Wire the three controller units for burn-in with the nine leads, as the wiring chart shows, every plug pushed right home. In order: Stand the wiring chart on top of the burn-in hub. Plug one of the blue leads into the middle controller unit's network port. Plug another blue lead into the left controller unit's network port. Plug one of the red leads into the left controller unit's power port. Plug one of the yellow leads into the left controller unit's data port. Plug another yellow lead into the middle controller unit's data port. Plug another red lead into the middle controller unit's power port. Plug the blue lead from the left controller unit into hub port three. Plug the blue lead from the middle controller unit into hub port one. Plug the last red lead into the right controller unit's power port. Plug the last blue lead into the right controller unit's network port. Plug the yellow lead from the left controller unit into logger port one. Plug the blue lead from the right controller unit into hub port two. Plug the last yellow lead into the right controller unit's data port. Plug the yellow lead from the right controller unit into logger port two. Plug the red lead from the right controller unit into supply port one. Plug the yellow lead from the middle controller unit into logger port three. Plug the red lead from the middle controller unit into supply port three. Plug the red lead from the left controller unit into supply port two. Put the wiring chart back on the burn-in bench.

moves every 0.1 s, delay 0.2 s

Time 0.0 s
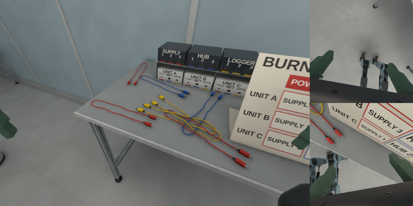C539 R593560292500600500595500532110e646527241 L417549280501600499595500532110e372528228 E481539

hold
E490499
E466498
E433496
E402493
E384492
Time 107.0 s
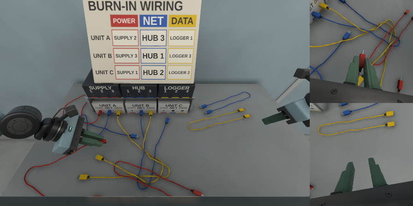C548 R596587309490595529594500534030e645542231 L453606306564575517526500403011e360543252 E500548

L519505532500478500500e515508527
L519506528501478500500e515519523
L517508525501476500500e516525521
L515512523501474500500
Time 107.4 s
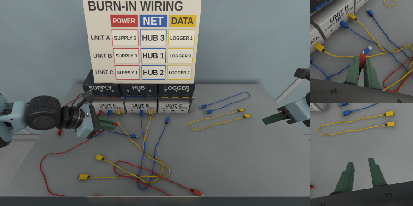C548 R596587309490595529594500534030e645542231 L461608320555575536555500416011e366546264 E500548

L513516521501472499500
L511520518501471499500
L509522514501472500500
L508522512501472500500e532529520
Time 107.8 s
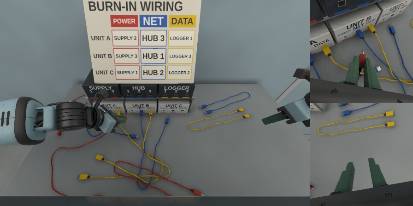C548 R596587309490595529594500534030e645542231 L467614329540575553581499441011e376559273 E500548

L507520512501473500500
L506518513500477500500
L504516513500481500500
L501513512500485501500
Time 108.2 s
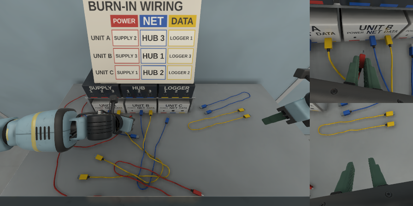C548 R596587309490595529594500534030e645542231 L470623335515574565598500478011e390571281 E500548

L500510510500490501500
L500506508500494500500
L500503504500497500500
hold
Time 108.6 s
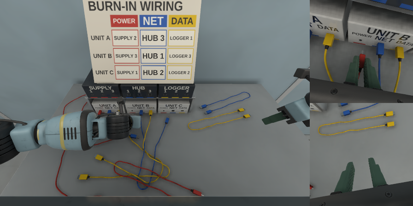C548 R596587309490595529594500534030e645542231 L471628340501575567600500499011e397575284 E500548

hold
hold
hold
L499500502
L498500504499500500500
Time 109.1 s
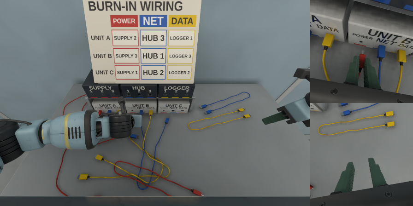C548 R596587309490595529594500534030e645542231 L471629340500575567600500500011e398575284 E500548

L497500506498499499500
L496500507497499499500
L496500508e500493503
L498499509499500500500
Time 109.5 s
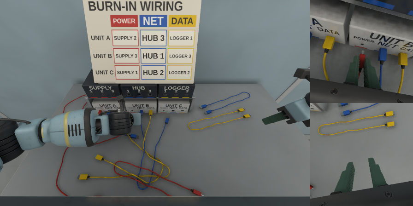C548 R596587309490595529594500534030e645542231 L469629343500576564600500501011e397575284 E500548

L499500509
L500501508
L500500506
L500501505
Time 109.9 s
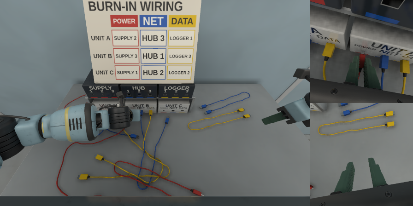C548 R596587309490595529594500534030e645542231 L469629347500577564600500501011e398573285 E500548

hold
hold
L500501505
L500501507
L500501510
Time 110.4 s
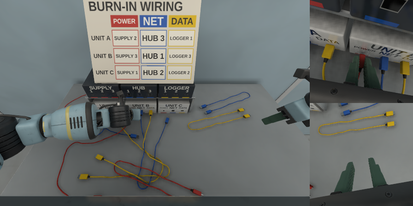C548 R596587309490595529594500534030e645542231 L469629347500577563600500501011e398573286 E500548

L500501512
L500500511
L500500511
hold
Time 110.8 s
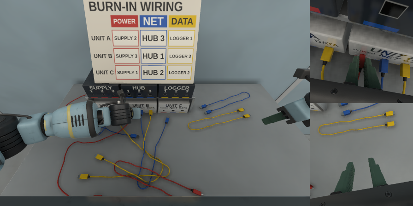C548 R596587309490595529594500534030e645542231 L469629349500578563600500500011e399573286 E500548

hold
L500500507
L500500504
hold
L500500504502500500515
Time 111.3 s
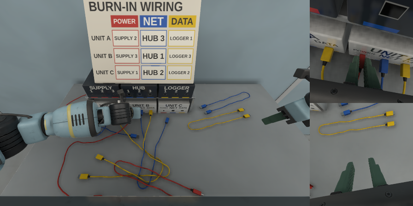C548 R596587309490595529594500534030e645542231 L469629348500578563600500501011e399573286 E500548

L500500504501500500514
L500500503
hold
hold
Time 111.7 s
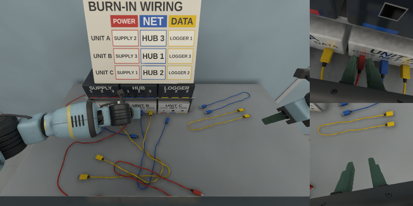C548 R596587309490595529594500534030e645542231 L469629349500578563600500501025e399573286 E500548

hold
hold
hold
L500497498500500500503
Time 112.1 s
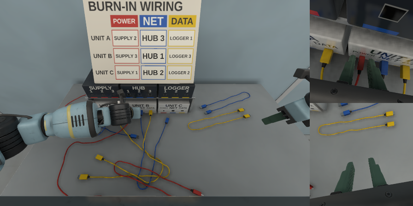C548 R596587309490595529594500534030e645542231 L469629349500577563600500501025e399573286 E500548

L500492495
L500487492500503500500
L500484489500506500500
L500483488499512500500e483485497
L499485487498517501500
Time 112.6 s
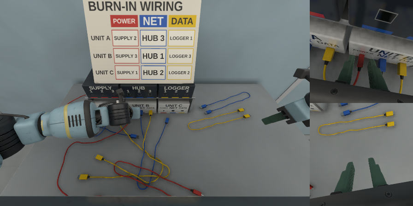C548 R596587309490595529594500534030e645542231 L469625346502577564600500497028e396571285 E500548

L499489487498522501500
L499493487497526501500
L499497486497527501500
L499499486498527501500e482483489
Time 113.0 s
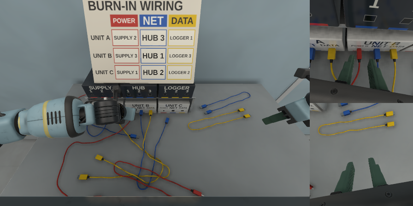C548 R596587309490595529594500534030e645542231 L469618340519579559595500469028e386564281 E500548

L499500485498527502500
L499500485497527502500
L499501485497527502500
L498499486498527502500
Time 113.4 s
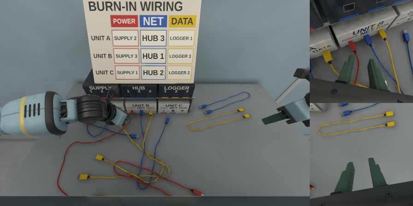C548 R596587309490595529594500534030e645542231 L468618334538581544575500433028e379557277 E500548

L499500485499528502500
L499500485499528503500
L499500485499527503500
L499500485499527503500
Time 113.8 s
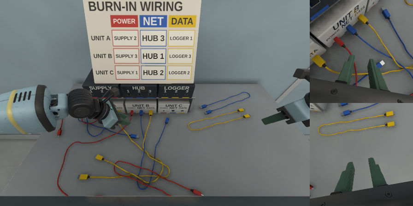C548 R596587309490595529594500534030e645542231 L468618327551584520536500407028e377553276 E500548

L500504487499526503500e506499506
L501507489500524502500e508501508
L502509492500520502500
L503511494500515502500
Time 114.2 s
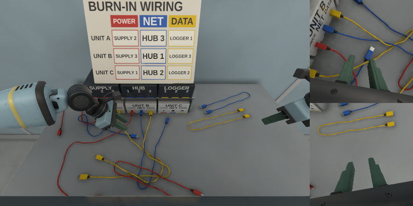C548 R596587309490595529594500534030e645542231 L468619322552586501502500400028e379553278 E500548

L504509497500509501500
L504507499500504500500
hold
hold
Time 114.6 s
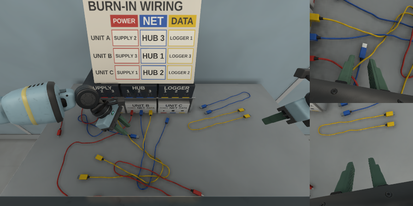C548 R596587309490595529594500534030e645542231 L469623319549586491483500401028e382555280 E500548

hold
L503503499500500501496
L507507498
L512511497
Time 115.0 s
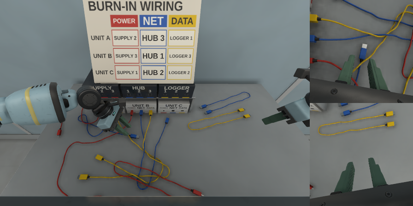C548 R596587309490595529594500534030e645542231 L469623319549587491483500402028e383555281 E500548

L515514497500501500500
L514516497
L511515497
L507512498
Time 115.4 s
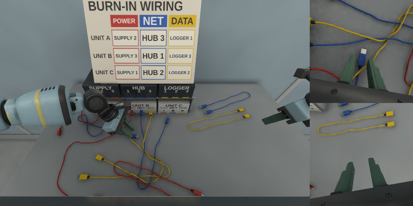C548 R596587309490595529594500534030e645542231 L475629318549587490481500402024e387559284 E500548

L503509500
L497506501
L492504502e496498498
L490504502
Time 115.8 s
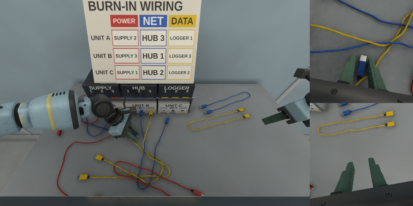C548 R596587309490595529594500534030e645542231 L478633317549587490481500402024e389561284 E500548

L490505502
hold
hold
L494505501500500502476
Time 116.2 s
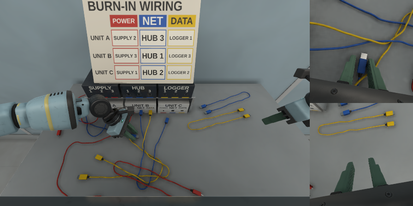C548 R596587309489595529594500534030e645542231 L476633318550586490481500402024e387560284 E500548

hold
hold
hold
hold
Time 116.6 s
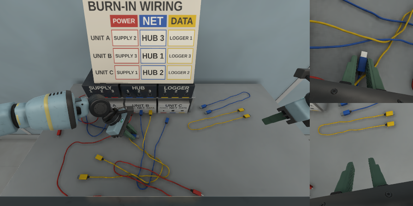C548 R596587309490595529594500534030e645542231 L475633318550586490481500402014e387560284 E500548

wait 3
L497501500
L497497500500499501500
L497490500
L500482500501498500500
R500500500 L505480499500494500500
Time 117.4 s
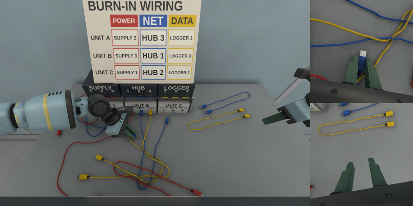C548 R596587309490595529594500534030e645542230 L474631318549587491482500402014e387559283 E500548

L511482497500489500500
L518488495500484500500
L523493494500480500500
L526494494500476500500e510504506
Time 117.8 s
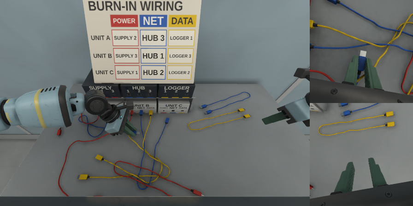C548 R596587309490595529594500534030e645542231 L479624317550587499498500400014e386555283 E500548

L526492495500474499500e513509506
L522486497500473499500
L518480500500473499500
L515475503500473500500
